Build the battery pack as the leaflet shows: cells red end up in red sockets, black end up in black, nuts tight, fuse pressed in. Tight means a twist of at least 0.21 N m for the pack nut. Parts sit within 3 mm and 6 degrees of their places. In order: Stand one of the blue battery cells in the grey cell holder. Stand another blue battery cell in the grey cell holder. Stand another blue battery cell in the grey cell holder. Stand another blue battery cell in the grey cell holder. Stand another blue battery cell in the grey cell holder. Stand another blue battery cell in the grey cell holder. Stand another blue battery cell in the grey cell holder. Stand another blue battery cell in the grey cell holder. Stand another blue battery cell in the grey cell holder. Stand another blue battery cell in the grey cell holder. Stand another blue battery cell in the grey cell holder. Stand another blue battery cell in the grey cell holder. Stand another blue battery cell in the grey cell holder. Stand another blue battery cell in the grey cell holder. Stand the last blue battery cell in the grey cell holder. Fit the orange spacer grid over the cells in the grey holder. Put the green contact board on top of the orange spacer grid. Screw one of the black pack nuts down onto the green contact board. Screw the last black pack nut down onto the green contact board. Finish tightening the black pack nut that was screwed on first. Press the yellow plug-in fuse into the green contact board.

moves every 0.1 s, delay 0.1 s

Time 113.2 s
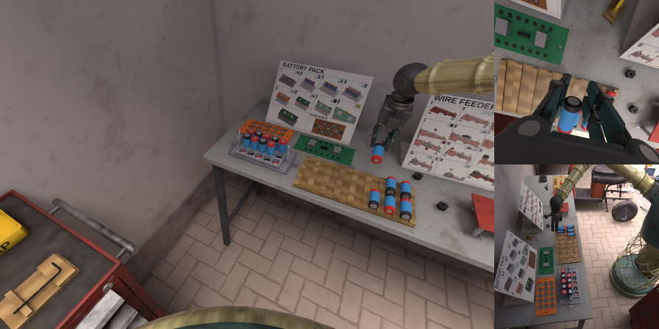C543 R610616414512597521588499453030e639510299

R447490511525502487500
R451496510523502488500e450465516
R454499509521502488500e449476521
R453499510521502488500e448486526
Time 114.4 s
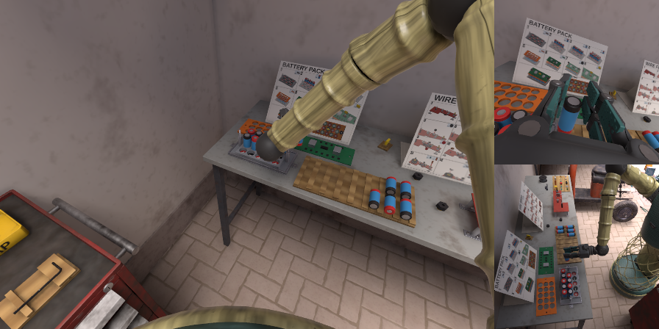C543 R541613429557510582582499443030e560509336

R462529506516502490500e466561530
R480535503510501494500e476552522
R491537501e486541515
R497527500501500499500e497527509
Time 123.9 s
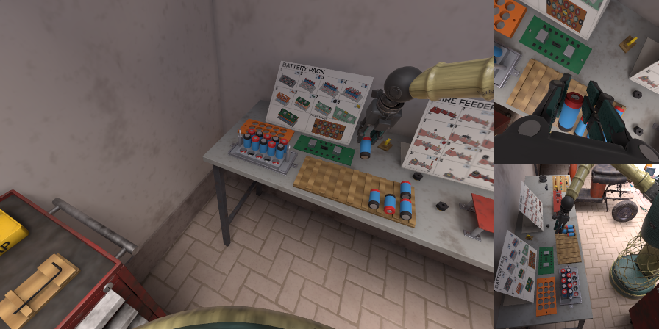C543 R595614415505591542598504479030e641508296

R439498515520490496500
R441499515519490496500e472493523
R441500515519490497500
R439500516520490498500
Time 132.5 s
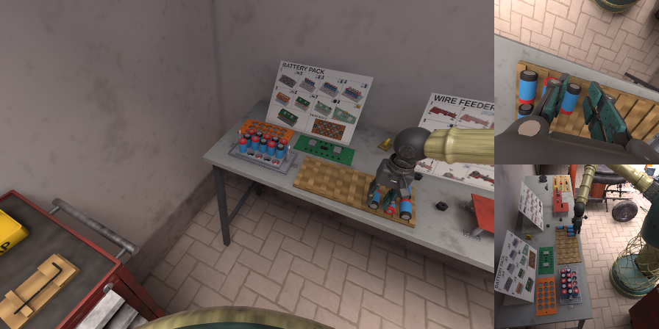C543 R604643368502600505410500543036e664530278

R501513501
R500513500
R500514499e500508505
R500514500e500509505
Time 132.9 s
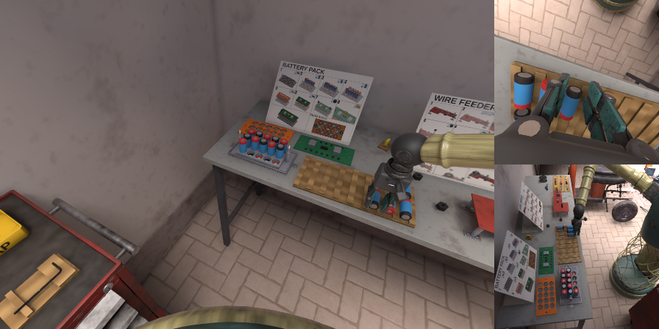C543 R605649368502600505410500544036e664532280

R499511500e500506504
R499507500
R499503500
hold
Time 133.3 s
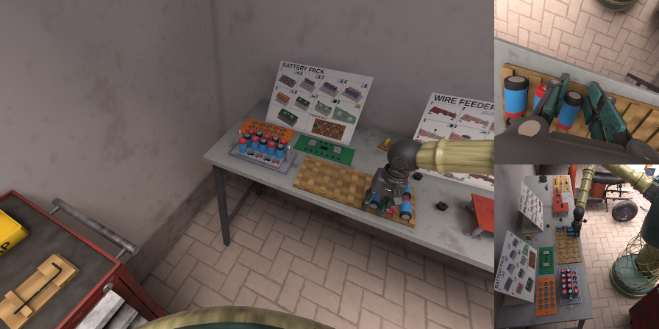C543 R605653368502600505410500544036e664534281

hold
R500500499500500500484
hold
hold
hold
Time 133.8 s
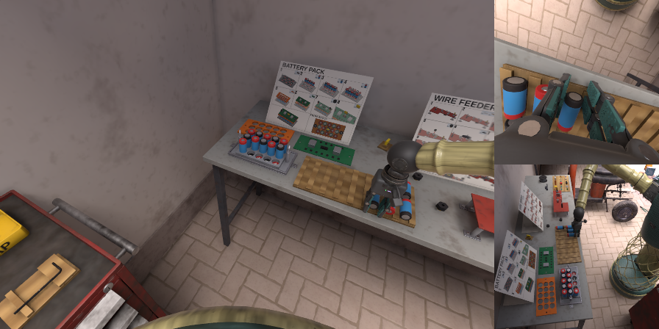C543 R605654368502600505410500544031e664534281

hold
hold
R499477501
R499454501500501500500e501482484
R495437502499503501500e501479481
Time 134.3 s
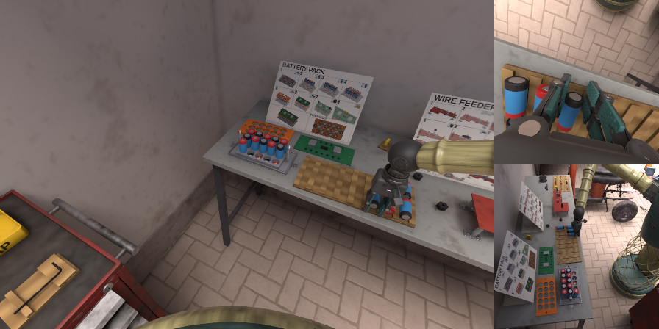C543 R605647368502600505410500544031e664530278

R491434504497505503500e498479486
R482439512495510507500e493480498
R471449519493516511500e488485511
R463466524491521514500e486494522
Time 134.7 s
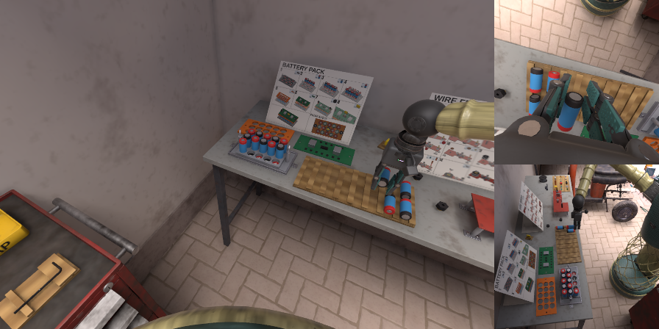C543 R599621371495600500416496555031e661522277

R458482526490524517500e487503527
R457493527490525518500e488510529
R457497527490525518500e490514527
R457499527490526519500e492517524
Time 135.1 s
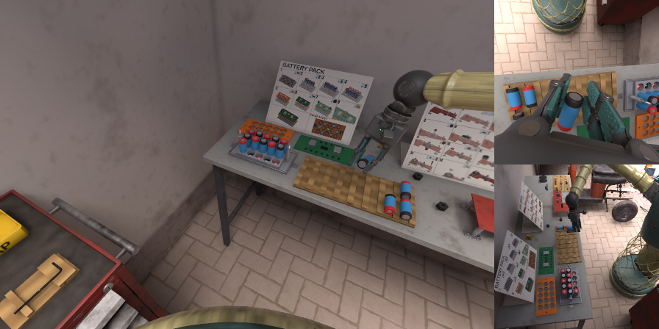C543 R582614382469595491442489581031e656525289

R456499527490526519500e493518522
R456499527491526518500e494519520
R457499528491526518500e496520517
R457499528494526518500e498519513
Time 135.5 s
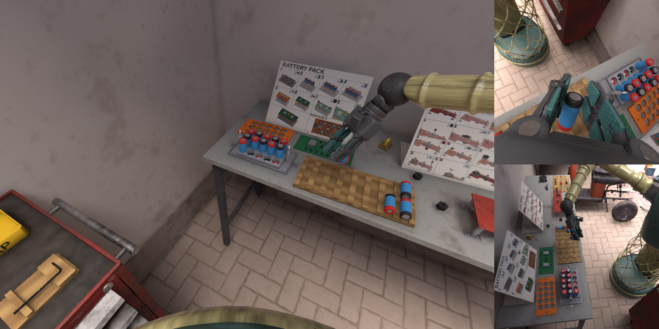C543 R563613394442582494479493598031e652532298

R457499528498526517500
R458499528504526516500
R458499528510527515500
R459499527513527514500
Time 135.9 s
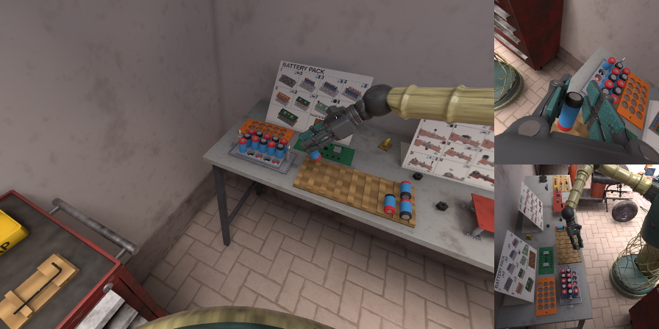C543 R547613405427567514513494599031e651536301

R460498527513527513500
R461498527513526513500
R462498526513525512500
R462498525513525512500
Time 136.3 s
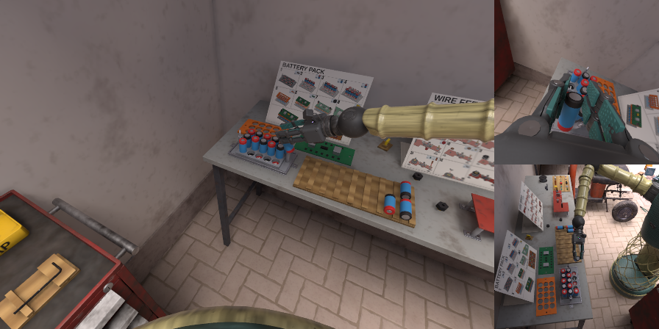C543 R528613418430544557556483581031e644537310

R462498526513526512500
R462502526513527512500e455516543
R462508526513526512500e450530546
R467517521512523511500e453541542
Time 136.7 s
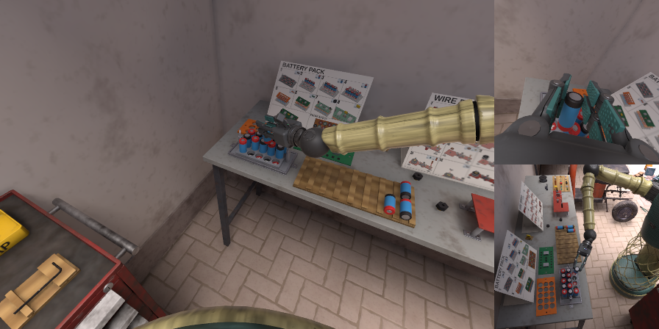C543 R512613430452520586584483551031e625544328

R474528515509517509500e460547534
R484535508506511505500
R493537503503505502500
R498530500501502501500
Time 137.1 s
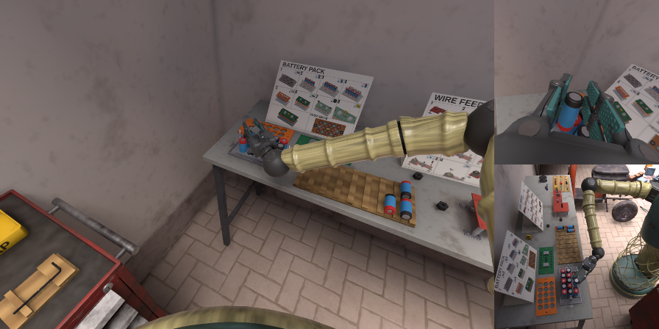C543 R503625436471506595595488530031e613561338

R499520499
R499510499
hold
R500500500
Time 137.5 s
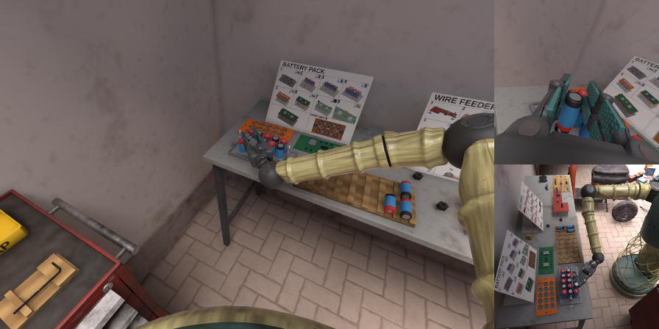C543 R503633436472506596595488529031e612566339

hold
hold
R500502500501500500500
R501504500501500499500
R501505500
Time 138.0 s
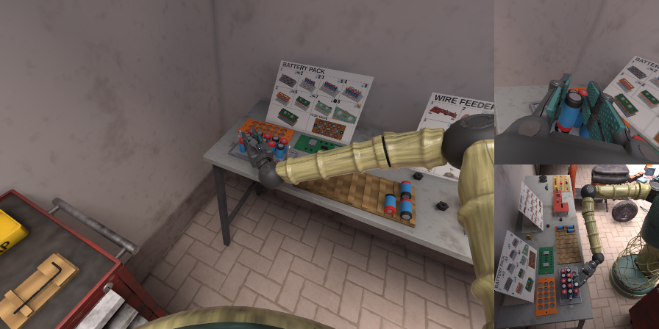C543 R503634436472505596595488529031e612567339

R500504500
R500504499
R499503499
R498502499
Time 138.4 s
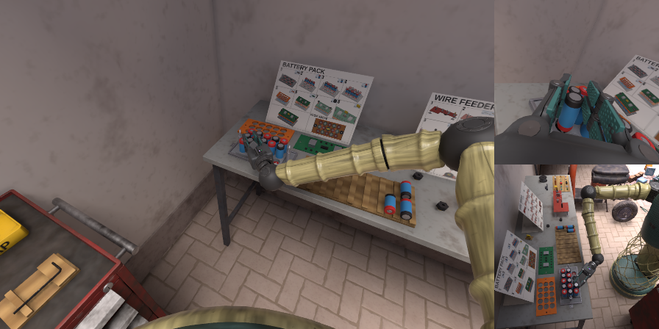C543 R503636436472505596595487529031e612568340

R497502499
R496502499
R496501499
R497501499
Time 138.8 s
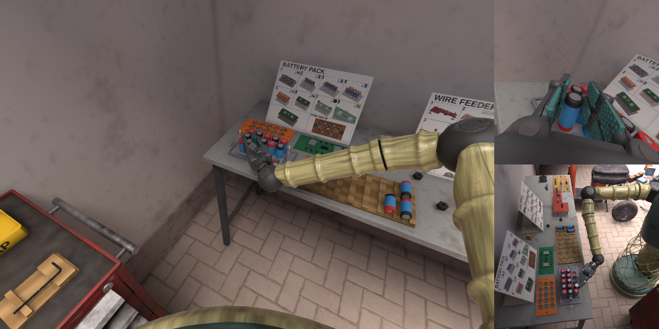C543 R502636436472505596595487529031e611568340

R498501500
R501502501499499504500
R504502501498499507500
R506502502498500509500
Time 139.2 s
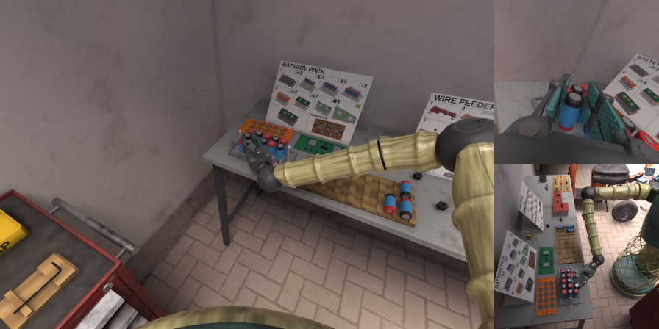C543 R502637436471506596595490529031e612570339

R506503502498500508500
R503503501
R501504500
hold
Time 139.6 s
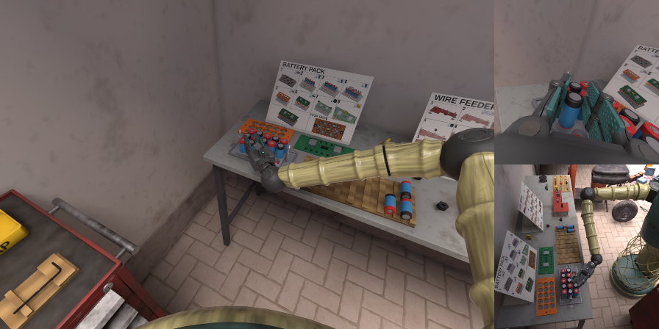C543 R504638437471505595596499530031e614574338

hold
R500501500500500500510
R500501500500500500505
hold
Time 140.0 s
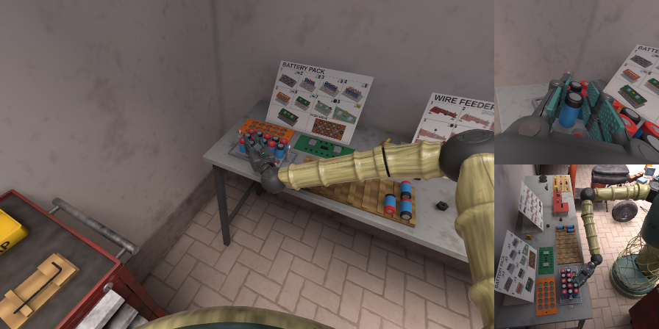C543 R504639436471505595596499530034e615574338

hold
R500498500
R502491500499501500500
R505482499498501500500
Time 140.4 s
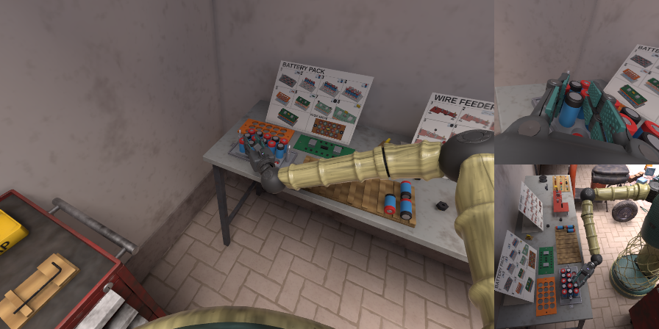C543 R504639437471505595596499530036e615574338

R517468495495502499500e514463491
R531458492491504499500
R545463488487507499500
R557477485483509498500
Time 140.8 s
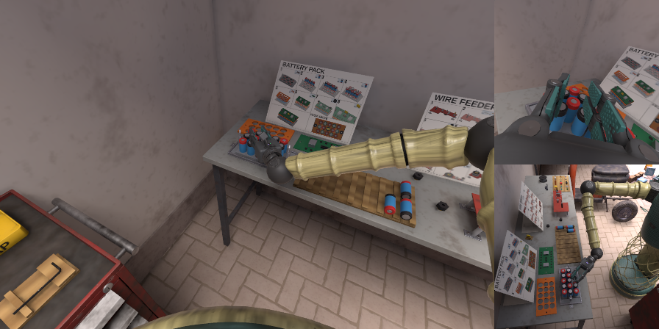C543 R512626435474512596597500526036e621560334

R563491485481509498500e528447468
R564499484480509498500e523450468
R563503483480510498500
R564504483480510498500
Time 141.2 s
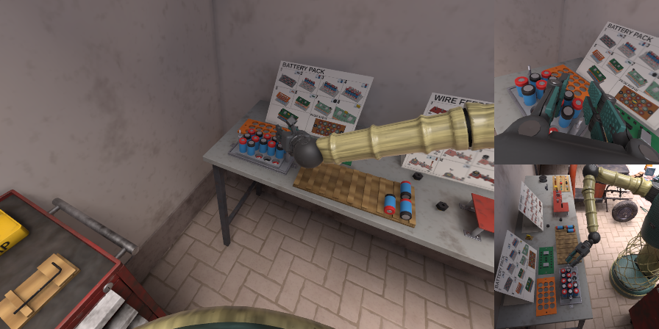C543 R538621428487537592599503513036e633539320

R565503484480510497500
R564503483480510498500
R564502482479510499500
R564502483479509500500e491452476
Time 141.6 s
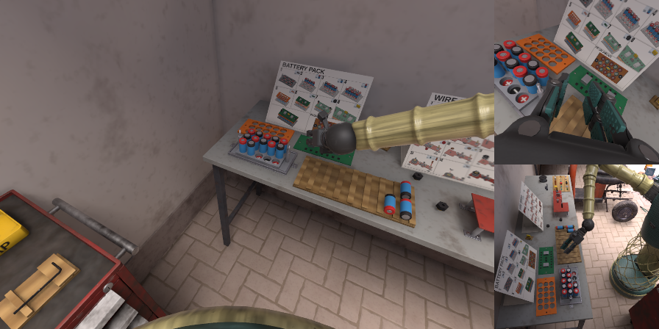C543 R568623419501564576600502497036e640517304

R560501484480509502500e492461479
R555500485481509503500e511488478
R555500485481509504500e525509477
R559502484480509505500e526514479
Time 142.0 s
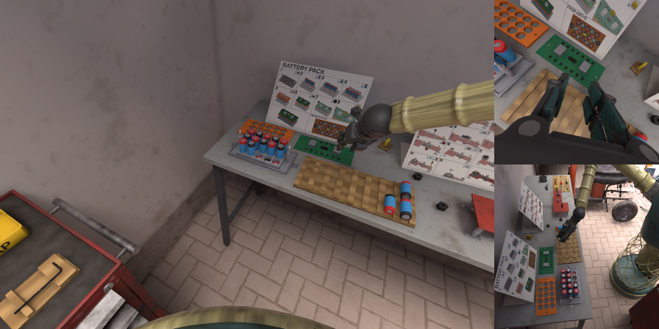C543 R594623413506583555599503484036e645511293

R561502483479509505500e524516482
R561500483478509505500
R561501482478509505500
R563505482478509505500
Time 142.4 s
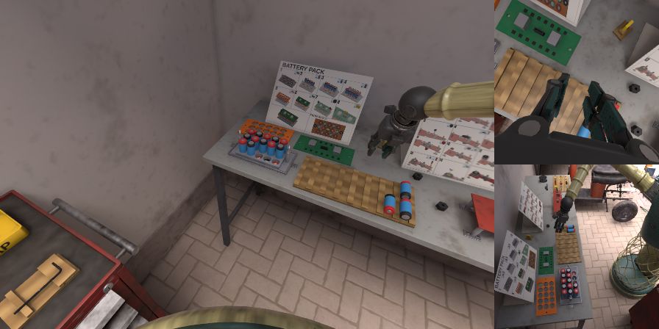C543 R617623406505595531596504471036e652516288

R558512483480509505500
R548521486483508504500
R534530490487505502500
R519536495493503501500
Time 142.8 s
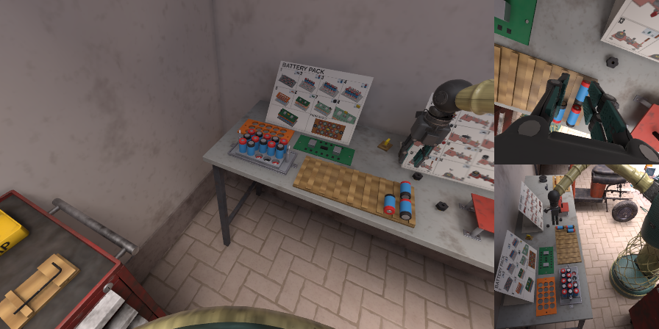C543 R641628399499600502591502459036e656525288

R508533498497501500500
R502523498
R500512499
hold
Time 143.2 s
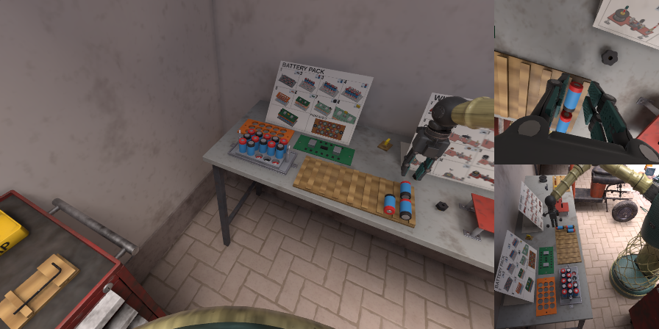C543 R646643397497600495590500457036e657533292

hold
hold
hold
hold
R500505500500501500500
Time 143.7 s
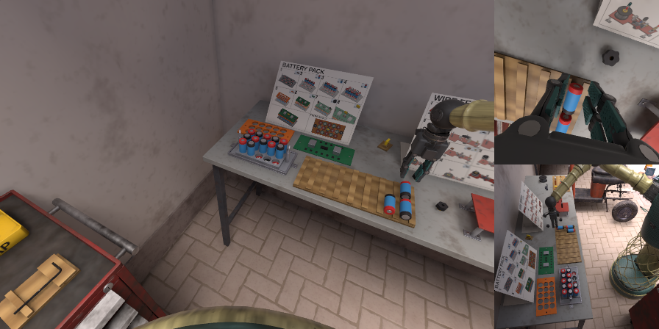C543 R646643397498600495590500457036e657533292

R500510499
R500513499
R500513500
R499514500
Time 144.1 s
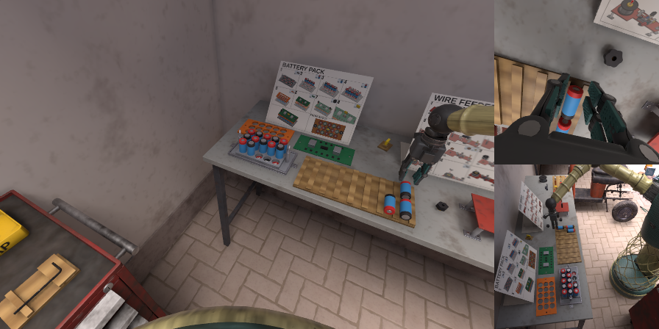C543 R646648397497600495590500456036e657535294

R499514500
R499511500
R499508499
hold
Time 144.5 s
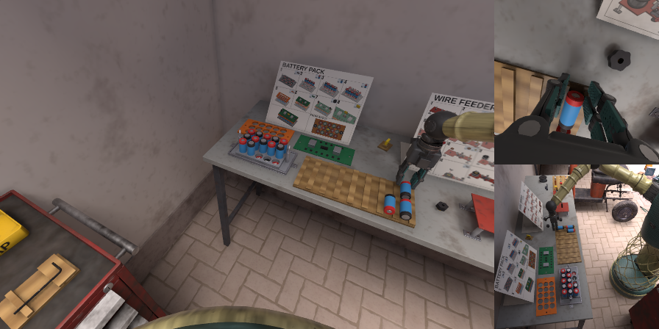C543 R646653397497600495590500456036e657538295

R499500500
hold
R499499500500501500484
hold
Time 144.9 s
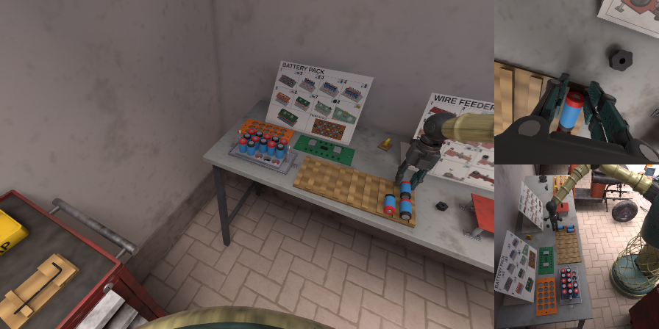C543 R646654397497600495590500455036e657538295

R500500500500500500500
hold
hold
R499499500
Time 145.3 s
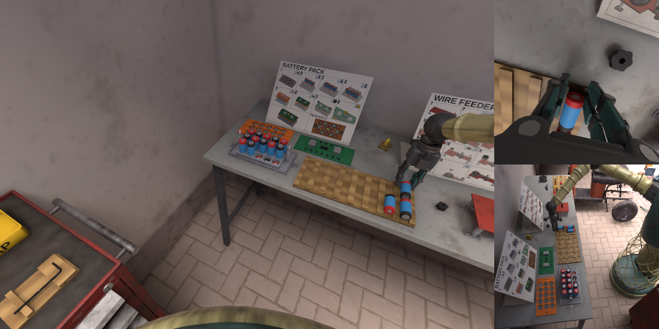C543 R646654397497600495590500455031e657538295

hold
hold
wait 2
R499477500
R498455500
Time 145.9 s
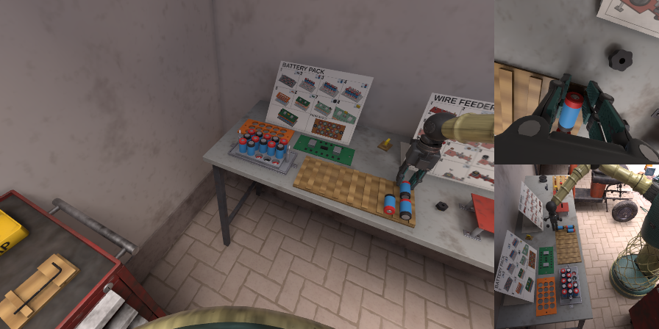C543 R646653397497600495590500456030e657538295

R495438501501499500500
R489434502503498499500
R476438507508496498500
R462448510513494497500
